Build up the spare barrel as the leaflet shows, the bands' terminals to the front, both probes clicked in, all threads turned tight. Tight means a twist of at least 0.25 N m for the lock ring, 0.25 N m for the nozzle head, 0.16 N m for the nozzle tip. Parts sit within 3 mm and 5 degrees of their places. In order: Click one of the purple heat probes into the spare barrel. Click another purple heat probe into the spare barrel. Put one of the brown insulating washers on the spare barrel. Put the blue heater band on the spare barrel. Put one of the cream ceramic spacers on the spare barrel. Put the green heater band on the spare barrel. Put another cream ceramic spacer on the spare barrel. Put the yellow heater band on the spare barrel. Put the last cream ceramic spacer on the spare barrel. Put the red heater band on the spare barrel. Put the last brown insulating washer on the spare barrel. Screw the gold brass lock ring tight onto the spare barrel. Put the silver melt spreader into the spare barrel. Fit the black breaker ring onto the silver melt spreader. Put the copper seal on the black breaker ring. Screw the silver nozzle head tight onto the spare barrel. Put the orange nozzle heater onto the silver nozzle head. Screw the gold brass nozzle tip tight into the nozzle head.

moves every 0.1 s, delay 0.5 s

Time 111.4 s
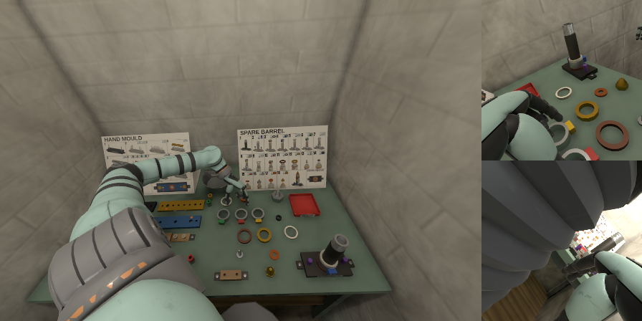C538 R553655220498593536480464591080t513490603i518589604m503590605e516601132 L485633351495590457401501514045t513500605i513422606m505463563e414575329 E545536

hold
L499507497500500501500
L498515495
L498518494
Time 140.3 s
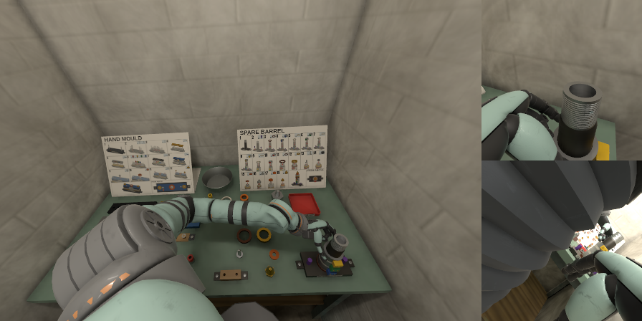C538 R553655220498593536480464591080t513490603i518589604m503590605e516601132 L559630307548568445426499433044t512499605i512423606m505463562e447606326 E545536

L500498500
hold
hold
Li501500500m500500501
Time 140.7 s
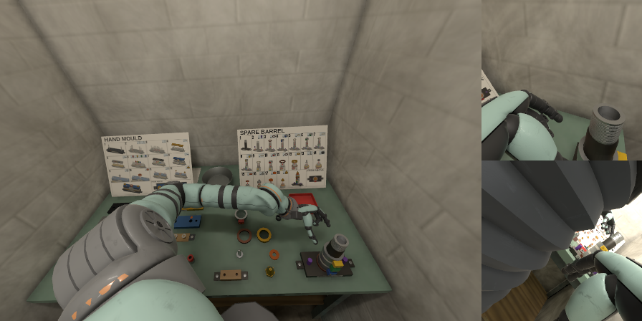C538 R553655220498593536480464591080t513490603i518589604m503590605e516601132 L553620315549568445426499433044t512499605i512423606m505463562e441596332 E545536

Lt500502500i502496500m499500510
Lt500507500i505492500m499490528
Lt500510499i505491500m499465540
Lt501509498i506492498m501453532
Lm501457516
Li502497499m501475502
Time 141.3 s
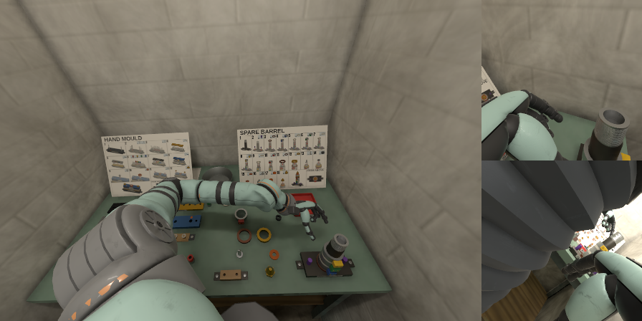C538 R553655220498593536480464591080t513490603i518589604m503590605e516601132 L552619316548568445426499433044t512499605i512423606m505463562e440595333 E545536

Lt500501500m501489499
Lm500496499
hold
hold
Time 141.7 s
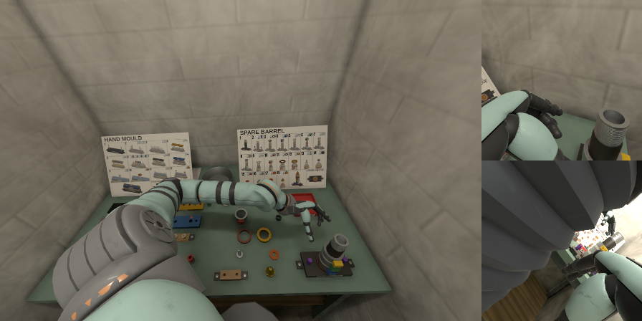C538 R553655220498593536480464591080t513490603i518589604m503590605e516601132 L552619316548568445426499433070t512508604i518414605m504436603e440595333 E545536

L492494506506507505500t500490501i500505500m500506500
L481491514513514510500t500489501i500510500m500512500
L469492523516516510500t500494502i500504501m500505501
L459495530516516510500t500499500i500497499m500501500
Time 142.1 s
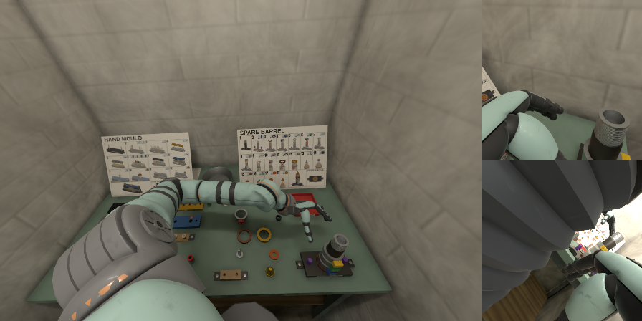C538 R553655220498593536480464591080t513490603i518589604m503590605e516601132 L552619316548568445426499433081t513511603i520413605m505411605e440595333 E545536

L454497533515515509500t500498500i500499499m500503500
L452499534513514507500t500498499
L452502533512512505500t500498499e471467491
L452504533512511505500t499500500i500501500m500501500e472473488
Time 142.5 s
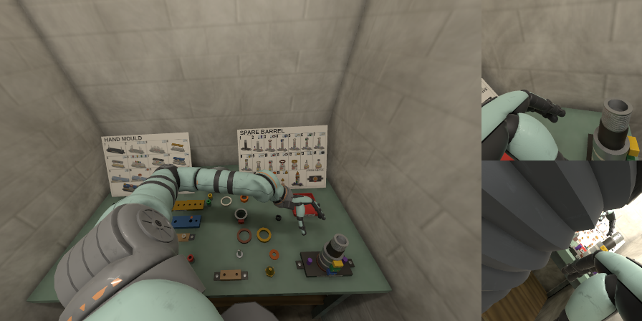C538 R553655220498593536480464591080t513490603i518589604m503590605e516601132 L546617320535578448417499444070t513502605i520421607m505419605e439586338 E545536

L452506534511511504500t500491501i500504501m500505500
L452508534511510503500t500499500i500502500m500501500
L452510533511509503500
L453512533510509503500m500498500
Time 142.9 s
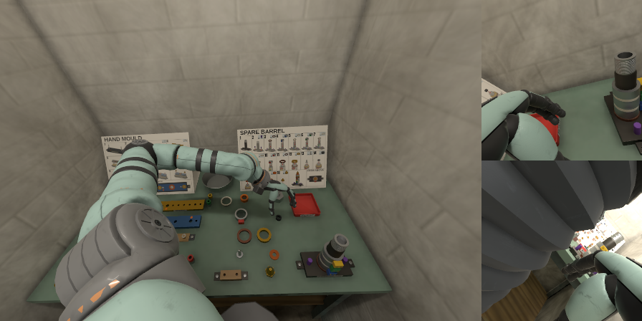C538 R553655220498593536480464591080t513490603i518589604m503590605e516601132 L525618335515591462407500462067t513500605i520420606m505421605e427565340 E545536

L454516532510508503500
L455520531510508502500t500501500
L458527529509508501500
L464532525509507501500
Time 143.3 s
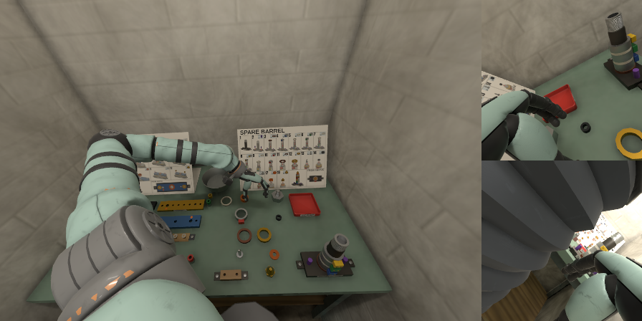C538 R553655220498593536480464591080t513490603i518589604m503590605e516601132 L503621350506597477403500477060t513496605i520423606m505424605e415553334 E545536

L476533516507506502500
L488529507505504502500
L496516502504502501500
hold
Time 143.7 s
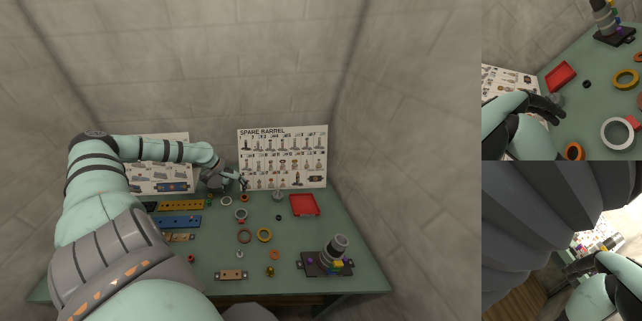C538 R553655220498593536480464591080t513490603i518589604m503590605e516601132 L483630365502600490401501490064t513499605i520422606m505423605e410551329 E545536

hold
hold
hold
hold
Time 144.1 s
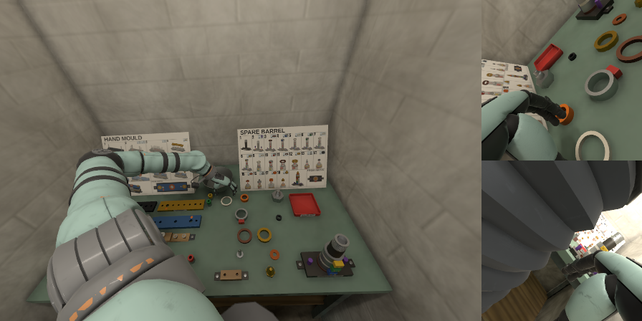C538 R553654220498593536480464591080t513490603i518589604m503590605e516601132 L473643371500600499400500497064t513499605i520422606m505423605e408563327 E545536

hold
hold
L502498499
hold
hold
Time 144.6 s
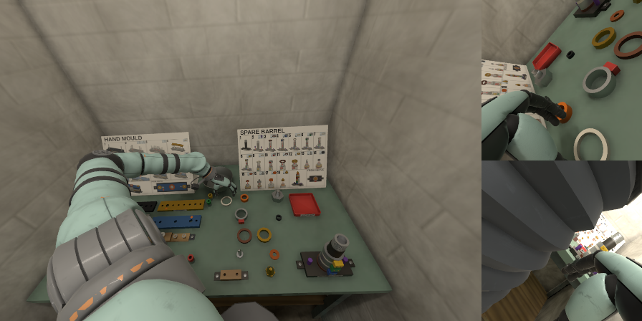C538 R553655220498593536480464591080t513490603i518589604m503590605e516601132 L473644371500600500400500498064t513499605i520422606m505423605e408564327 E545536

hold
L501507500
L501516500499500499500
L501519500
L501519499
L501515499
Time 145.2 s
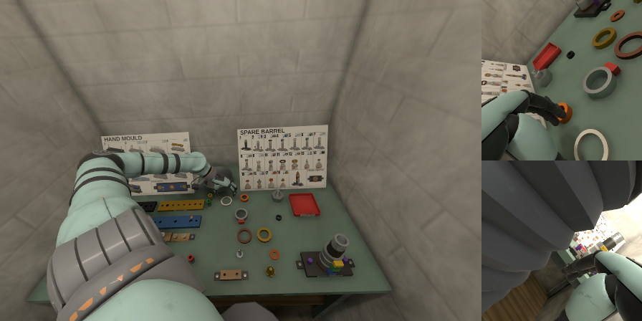C538 R553655220498593536480464591080t513490603i518589604m503590605e516601132 L474644371500600500400500498064t513499605i520422606m505423605e408564327 E545536

L501509500
L501503499
L501500499
hold
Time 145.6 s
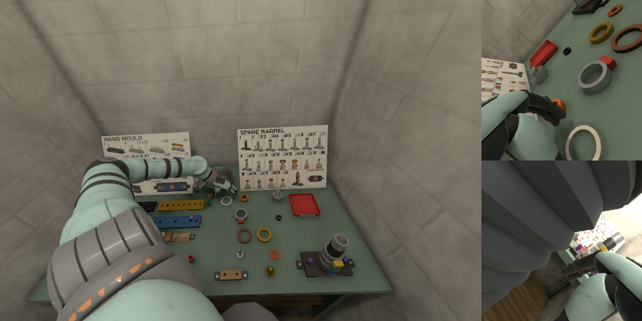C538 R553655220498593536480464591080t513490603i518589604m503590605e516601132 L474650371501600499400501498064t513499605i520422606m505423605e409570327 E545536

hold
Lt500495500i500504500m500505500
hold
Li500504500
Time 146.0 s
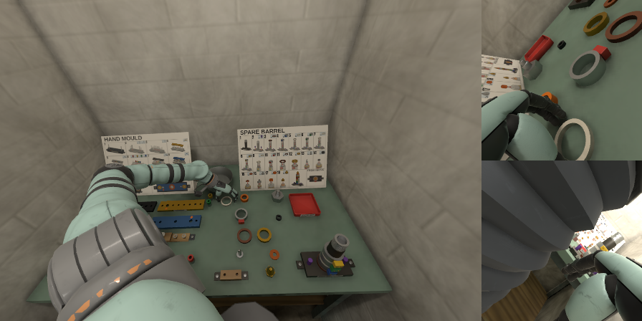C538 R553654220498593536480464591080t513490603i518589604m503590605e516601132 L474655371501600499400501498064t513499605i520422606m505423605e410574326 E545536

Lt500495500i500504500m500505500
Li500504500m500505500
Lt500495500i500504500m500505500
Lt500495500i500504500m500505500
Li500504500m500505500
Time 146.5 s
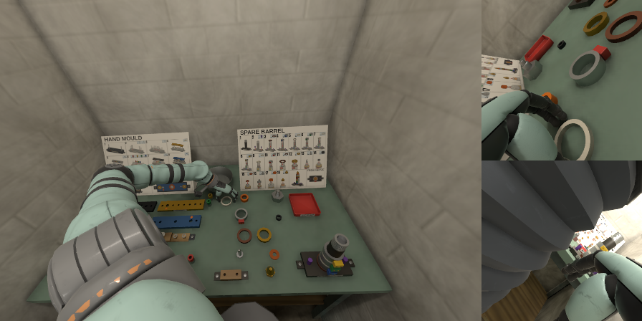C538 R553655220498593536480464591080t513490603i518589604m503590605e516601132 L474655371501600500400501498058t513496605i520426606m505426605e410574326 E545536

Lt500495500i500504500m500505500
Lt500501500i500505500m501500500
Lt500496500i500501500m500501500
Lt500489499i500504499m500504499
